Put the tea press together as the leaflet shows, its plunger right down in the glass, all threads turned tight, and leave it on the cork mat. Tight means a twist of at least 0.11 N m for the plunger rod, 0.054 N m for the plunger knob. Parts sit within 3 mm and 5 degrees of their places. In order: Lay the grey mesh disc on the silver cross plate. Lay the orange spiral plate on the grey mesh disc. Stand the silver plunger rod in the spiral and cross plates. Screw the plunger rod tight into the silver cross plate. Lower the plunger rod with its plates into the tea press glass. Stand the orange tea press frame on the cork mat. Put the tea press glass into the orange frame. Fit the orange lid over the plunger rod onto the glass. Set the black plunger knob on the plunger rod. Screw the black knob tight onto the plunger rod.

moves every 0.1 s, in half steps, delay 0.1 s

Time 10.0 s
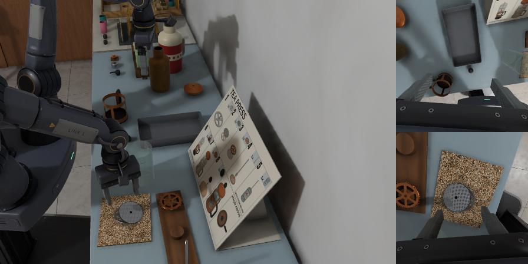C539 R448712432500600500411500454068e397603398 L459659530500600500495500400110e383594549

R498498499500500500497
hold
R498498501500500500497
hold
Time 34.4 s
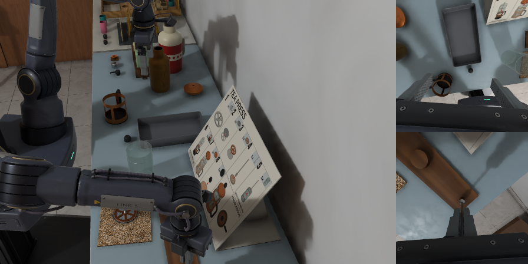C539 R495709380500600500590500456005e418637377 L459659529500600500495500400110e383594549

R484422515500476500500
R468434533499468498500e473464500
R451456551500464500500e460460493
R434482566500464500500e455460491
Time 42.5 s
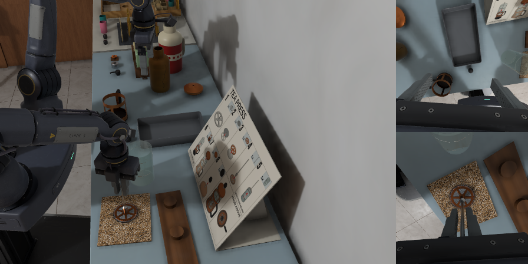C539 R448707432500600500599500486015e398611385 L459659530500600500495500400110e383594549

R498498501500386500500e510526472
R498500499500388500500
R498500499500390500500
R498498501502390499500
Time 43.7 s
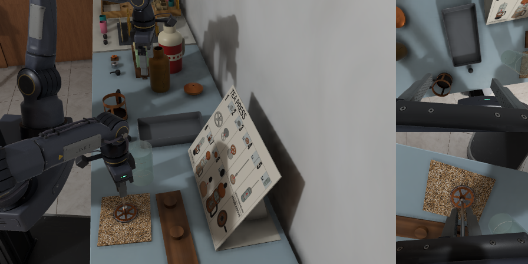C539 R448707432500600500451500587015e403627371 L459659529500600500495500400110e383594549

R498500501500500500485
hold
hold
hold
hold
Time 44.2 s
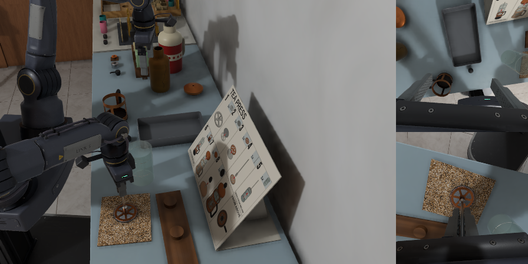C539 R448707432500600500450500587006e403627371 L459659530500600500495500400110e383594549

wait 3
R498502501
R498506501500508500500
R498506501500542500500e501496504
R498506501500580500500
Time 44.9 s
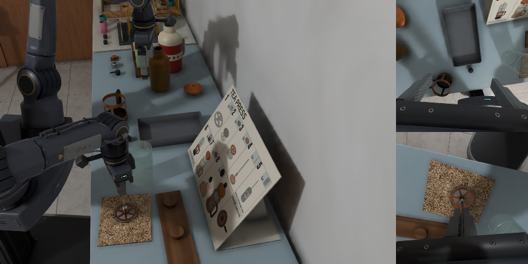C539 R448707432500600500455500589005e404627371 L459658530500600500495500400110e383594549

R498506501500602500500
R498506499500608500500
R498506499500608500500e493476519
R498506499500606500500
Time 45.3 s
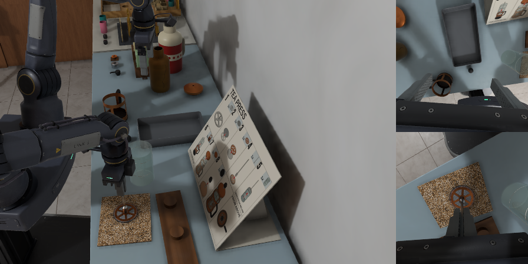C539 R448707432500600500524500597005e402621375 L459659530500600500495500400110e383594549

R498506499500610500500
R498506499500608500500
R498506499500608500500e496482520
R497506497500608500500
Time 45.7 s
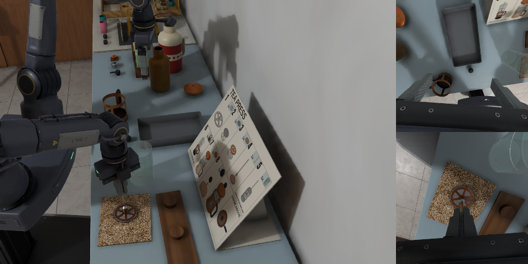C539 R448707432500600500585500553005e400616379 L459659530500600500495500400110e383594549

R497506497500606500500
R497506497500608500500
R497506497498606501500
R497506497499608502500
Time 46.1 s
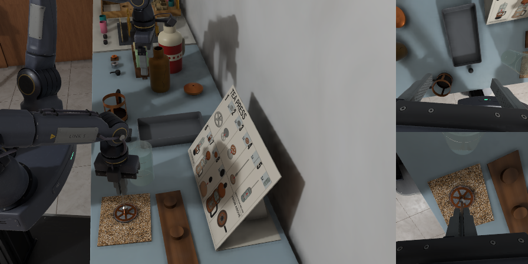C539 R448707432500600500598500480005e398611384 L459659530500600500495500400110e383594549

R497506497501608502500e497490518
R495506497500608500500
R495506497500608500500
R495506497501608502500
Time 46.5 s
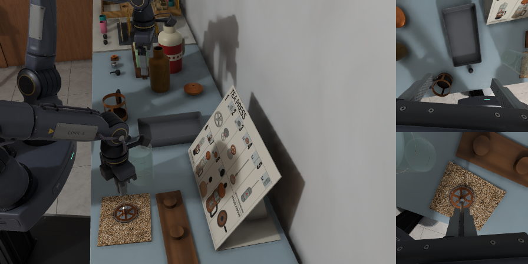C539 R448707432501600500557500418005e397608388 L459659530500600500495500400110e383594549

R496506499501610502500
R496506499501608502500e501492516
R496506499501610502500
R496506499501606502500
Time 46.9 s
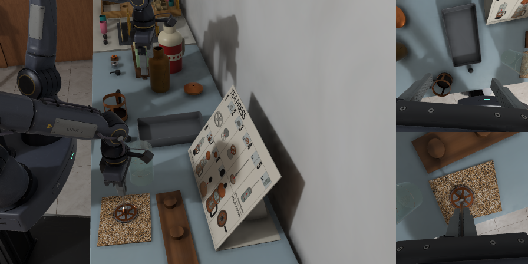C539 R448707432500600500482500402005e396605393 L459659530500600500495500400110e383594549

R494506500500606500500
R494506500500606500500
R496506499501608502500
R496506499501610502500e502494514
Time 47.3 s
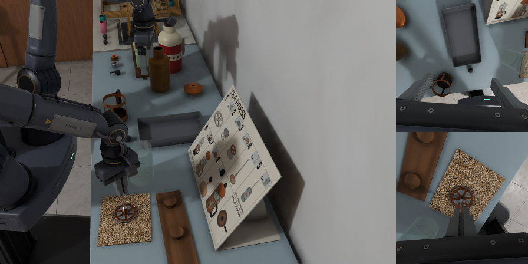C539 R448707432500600500420500440005e395603397 L459659530500600500495500400110e383594549

R496506501500610500500
R496506501500608500500
R496506501500608500500
R496504501502602499500
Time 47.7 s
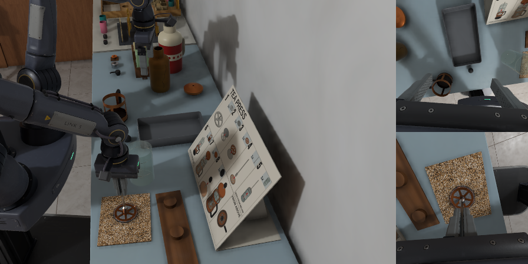C539 R448707432500600500401500513005e394601401 L459659530500600500495500400110e383594549

R498502501502566499500
R498498501500528500510
hold
hold
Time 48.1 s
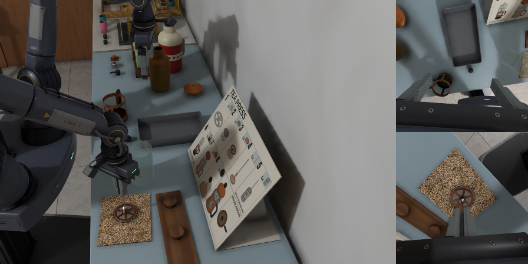C539 R448707432500600500414500550005e394600404 L459659530500600500495500400110e383594549

hold
hold
hold
R498500501500492500500
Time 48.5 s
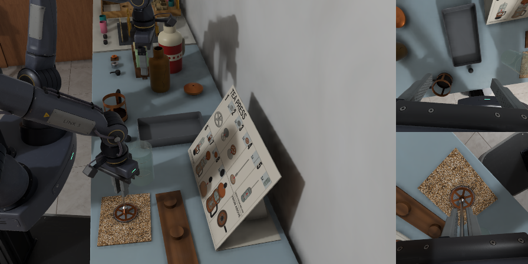C539 R448707432500600500414500550015e393600404 L459658530500600500495500400110e383594549

R498498501500456500500
R498498501500418500500
R498498499500398500500e505510475
R498500499500394500500
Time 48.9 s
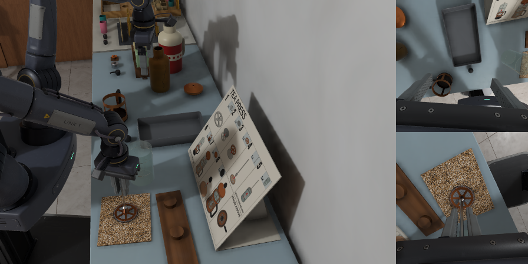C539 R448707432500600500401500513015e394600402 L459659530500600500495500400110e383594549

R499500498500394500500
R498500501500392500500
R498498501500392500500
R498498501500392500500
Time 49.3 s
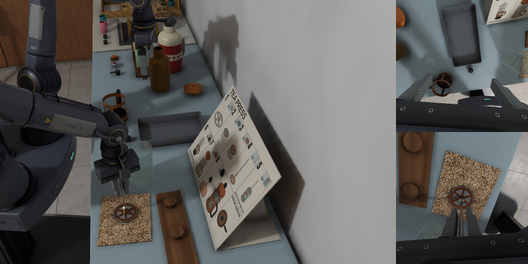C539 R448707432500600500419500441015e394602398 L459659530500600500495500400110e383594549

R498500501500392500500
R498500501500392500500e507516475
R498500501500394500500
R499498498500392500500
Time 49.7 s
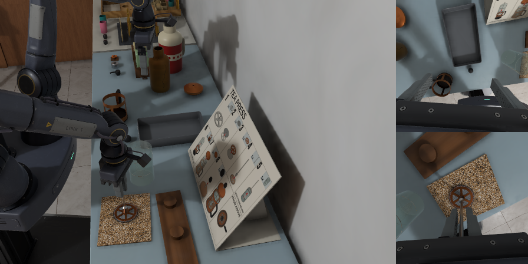C539 R448707432500600500484500401015e395604394 L459659530500600500495500400110e383594549

R500498500500394500500
R498498501500392500500
R498500501500394500500
R498500499500392500500e509518474
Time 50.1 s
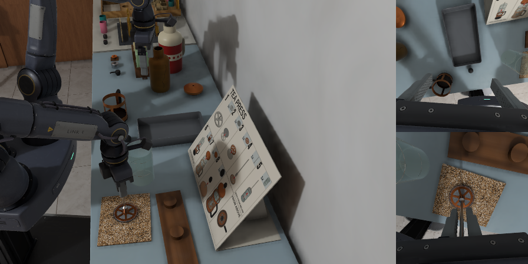C539 R448707432500600500557500418015e396607390 L459659530500600500495500400110e383594549

R498500499500392500500
R498500499500392500500
R498500501500392500500
R498498501500392500500
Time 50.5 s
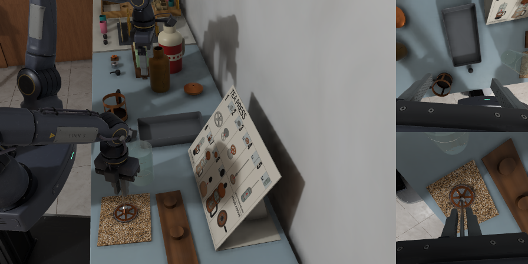C539 R448707432500600500598500482015e398610385 L459659530500600500495500400110e383594549

R498498501499394498500e509524476
R498500501500394500500
R498500501500394500500
R498498501500392500500
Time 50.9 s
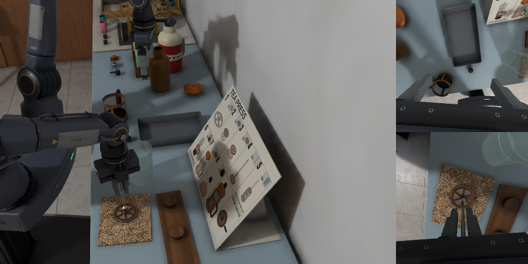C539 R448707432500600500583500556015e399615380 L459659530500600500495500400110e383594549

R498498499500394500500
R498500499500392500500e511532474
R500500500500394500500
R498500501500392500500
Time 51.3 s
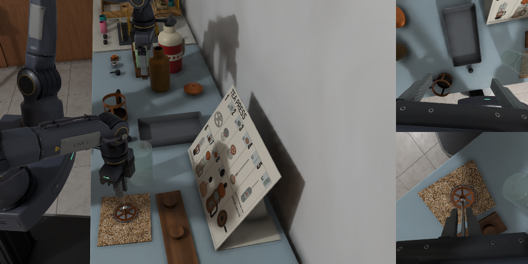C539 R448707432500600500521500598015e401620376 L459659530500600500495500400110e383594549

R498498501500394500500
R498498501500400500500e510532478
R498498501502436499500
hold
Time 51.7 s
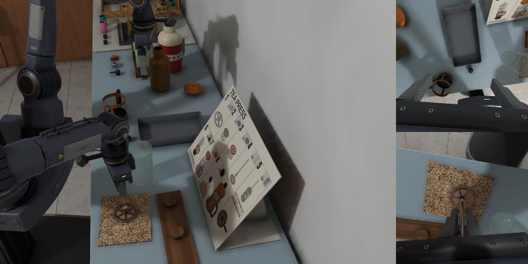C539 R448707432500600500450500587015e403627371 L459659530500600500495500400110e383594549

hold
R498500501500500500485
hold
hold
hold
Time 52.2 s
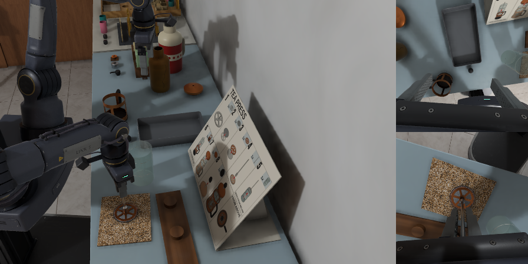C539 R448707432500600500447499585007e404628370 L459659529500600500495500400110e383594549

R498498501
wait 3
R498502501
R498506501500508500500
R498506501500544500500
R498506501500582500500
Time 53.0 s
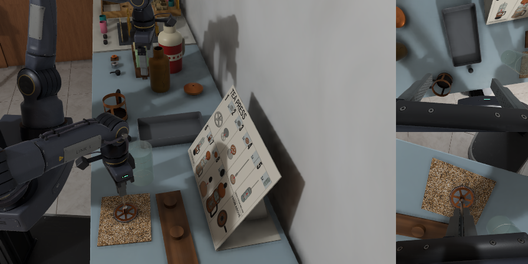C539 R448707432500600500448500586005e404628371 L459658530500600500495500400110e383594549

R498506501500602500500e495476516
R499506498500608500500
R499506498500608500500
R499506498500608500500
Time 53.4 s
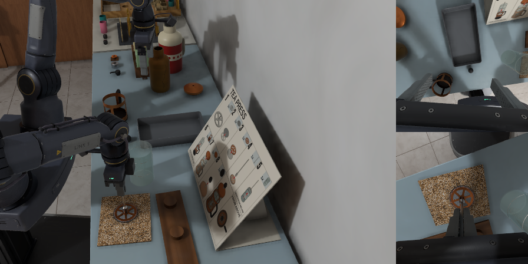C539 R448707432500600500512500599005e402622374 L459659530500600500495500400110e383594549

R499506498500608500500
R499506496500608500500e496480520
R497506497498610501500
R497506497498610501500
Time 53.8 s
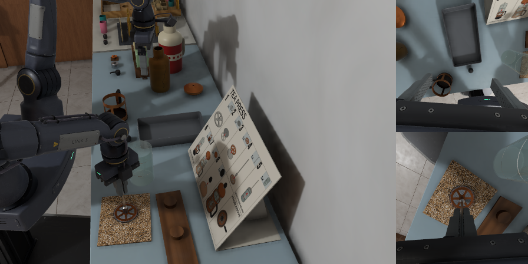C539 R448707432500600501577500564005e400616379 L459659530500600500495500400110e383594549

R497506497498608501500
R497506497500610500500
R497506497500608500500e495486518
R497506497501608502500
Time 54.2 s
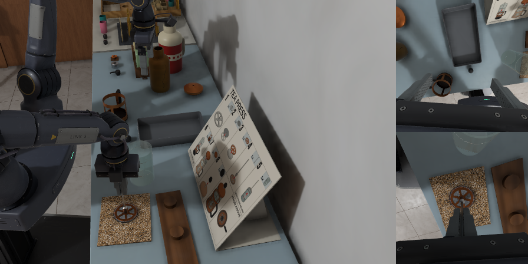C539 R448707432500600500600500491005e398611384 L459659530500600500495500400110e383594549

R495506497499610502500
R495506497499612502500
R495506497500606500500
R495506497501608502500
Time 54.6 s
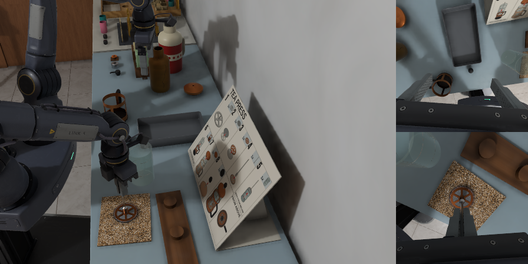C539 R448707432500600500565500424005e397608389 L459659530500600500495500400110e383594549

R495506497501610502500e501492516
R493506498501610502500
R493506498501610502500
R494506500501610502500
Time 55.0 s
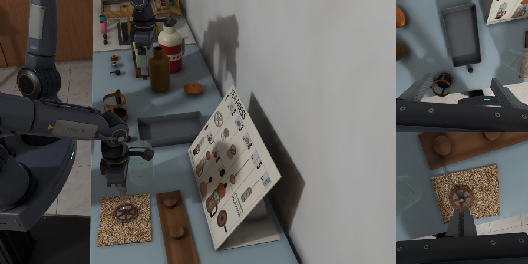C539 R448707432501600500494500400005e396605393 L459659530500600500495500400110e383594549

R494506500501608502500
R494506500501608502500
R494506500501610502500e500494515
R496506501501608502500
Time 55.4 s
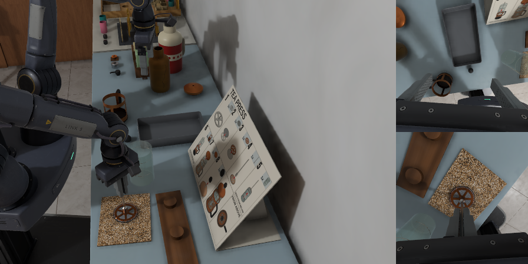C539 R448708432501600500426500433005e395602397 L459659530500600500495500400110e383594549

R496506501501608502500
R496504501500610500500
R496504501500610500500
R496504501500600500500
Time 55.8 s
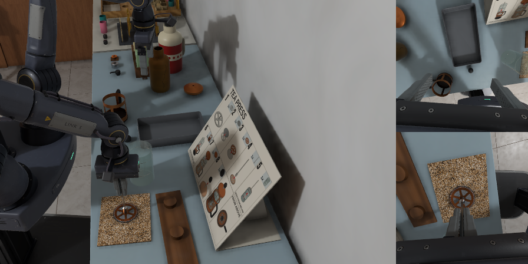C539 R448708432500600500400500504005e394601401 L459659530500600500495500400110e383594549

R496502501500566500500
R498498501500526500510
R498498501
hold
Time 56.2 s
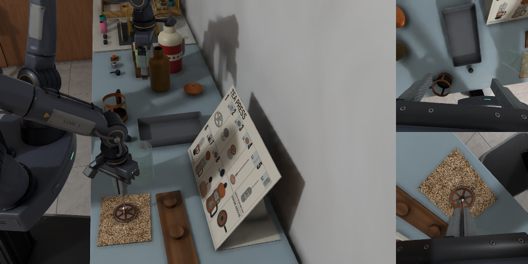C539 R448708432500600500413500550005e394600404 L459659530500600500495500400110e383594549

hold
R498498501500492500500
R498498501500458500500e504506484
R498500499500420500500
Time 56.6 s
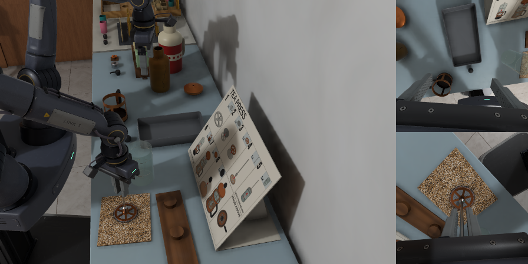C539 R448707432500600500412500548015e394600404 L459658530500600500495500400110e383594549

R498500499500400500500
R498500501500392500500
R498498501500392500500
R499498498500394500500
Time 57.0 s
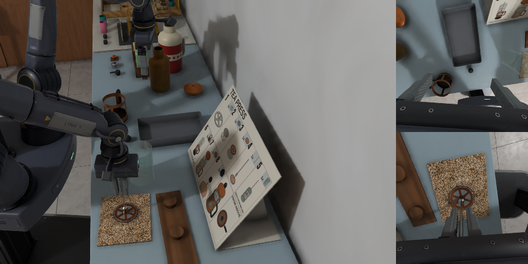C539 R448707432500600500401500485015e394601400 L459659530500600500495500400110e383594549

R498500501500394500500
R498500501500394500500
R498498501500394500500e507514475
R499498498500394500500
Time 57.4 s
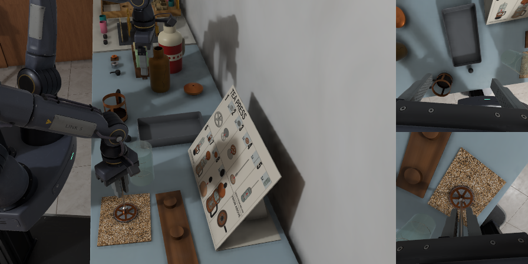C539 R448707432500600500439500421015e395603396 L459659530500600500495500400110e383594549

R499500498500394500500
R498500501500392500500
R498500501500394500500
R498498501500394500500
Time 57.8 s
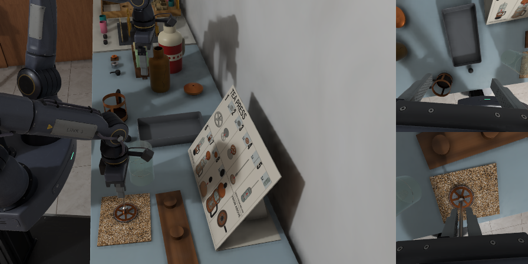C539 R448707432500600500511500401015e396606392 L459659530500600500495500400110e383594549

R498498501500396500500
R498500501500394500500e509520476
R498500501500392500500
R498498499500392500500
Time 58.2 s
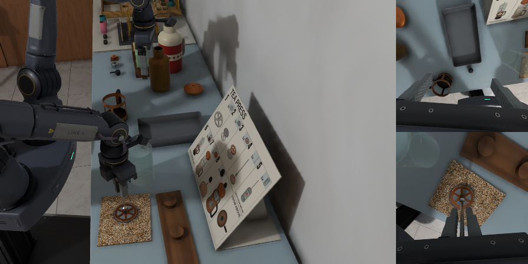C539 R448707432500600500577500436015e397608388 L459659530500600500495500400110e383594549

R498498501500392500500
R498500501500394500500
R498500501500394500500e511524474
R498500499500394500500
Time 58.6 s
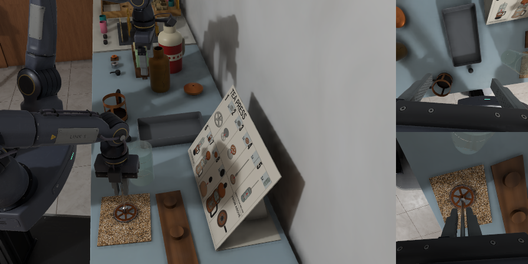C539 R448707432500600500600500507015e398612383 L459659530500600500495500400110e383594549

R498500499500394500500
R498498501500396500500
R498498501499394498500e509528476
R498498501502392499500
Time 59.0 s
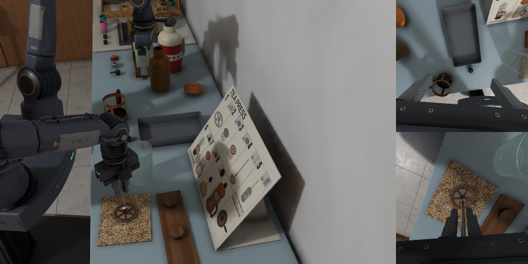C539 R448707432499600500567500574015e400617379 L459659530500600500495500400110e383594549

R498500501500394500500
R500500500500394500500
R498500501500394500500
R498498499500402500500e510532478
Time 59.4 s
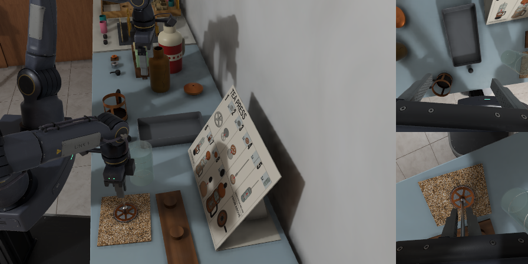C539 R448707432500600500496500600015e402623374 L459659530500600500495500400110e383594549

R498498501500434500500
hold
hold
R498498501500500500485
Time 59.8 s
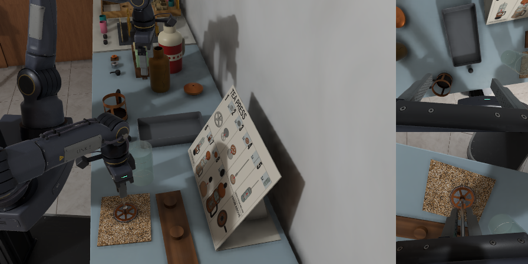C539 R448707432500600500451500587015e404627371 L459659529500600500495500400110e383594549

hold
hold
hold
hold
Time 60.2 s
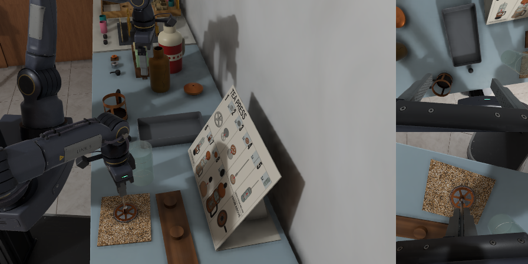C539 R448707432499600500451500587005e404627371 L459659530500600500495500400110e383594549

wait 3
R498504501
R498508501500508500500
R498508501500542500500
R498508501502582499500
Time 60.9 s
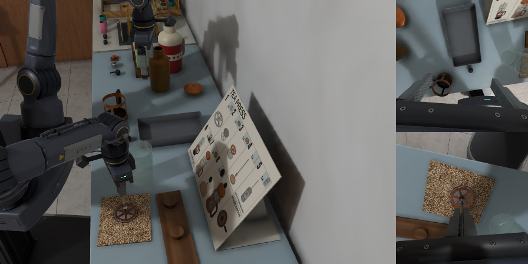C539 R448707432500600500455500590005e404627371 L459658530500600500495500400110e383594549

R498508499500604500500
R498508499500608500500e493476517
R498508499500608500500e493478517
R498508499500606500500e494478521
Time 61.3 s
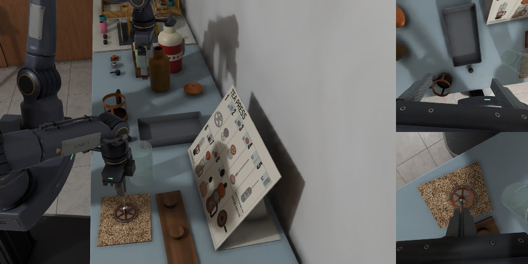C539 R448707432500600500526500597005e402622375 L459659530500600500495500400110e383594549

R498508499500606500500e494476521
R498508499500608500500e494478521
R497508497500608500500e494478521
R497508497500608500500e494480523
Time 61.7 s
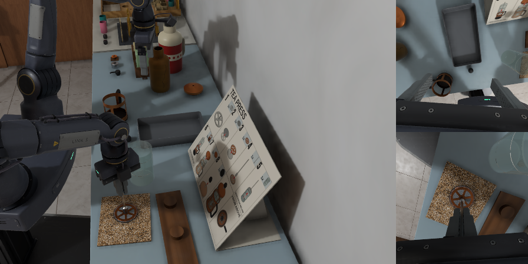C539 R448707432500600500585500553005e400616379 L459659530500600500495500400110e383594549

R497508497498610501500e496480522
R497508497498608501500e496482522
R497508497500608500500e496484522
R495508497500608500500e496484522
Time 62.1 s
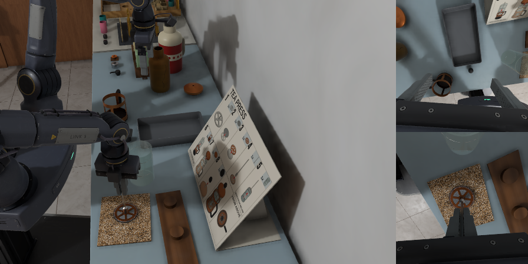C539 R448707432500600500598500480005e399612384 L459659530500600500495500400110e383594549

R495508497500610500500e498484521
R495508497501608502500e498486521
R495508497501608502500e498488521
R495508497501608502500e498490520
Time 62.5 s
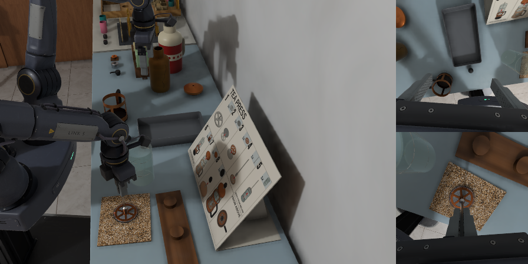C539 R448708432500600500556500417005e397608388 L459659530500600500495500400110e383594549

R495508497501608502500e500490519
R493508498501608502500e500490519
R494506500501606502500e500490519
R494506500501606502500
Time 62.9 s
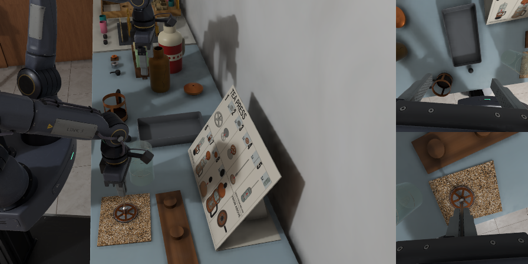C539 R448708432501600500483500401005e396605393 L459659530500600500495500400110e383594549

R494506500501610502500
R494506500501608502500
R494506500501606502500
R496506499501606502500
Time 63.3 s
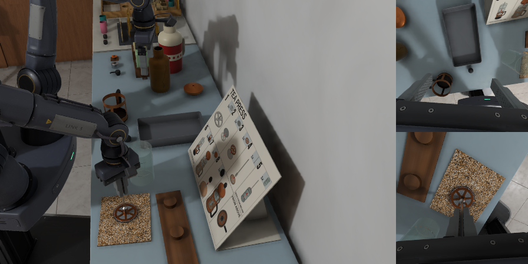C539 R448708432500600500419500441005e395603397 L459659530500600500495500400110e383594549

R496506501502608499500e502496514
R496506501502608499500
R496506501502608499500
R496506501502604499500
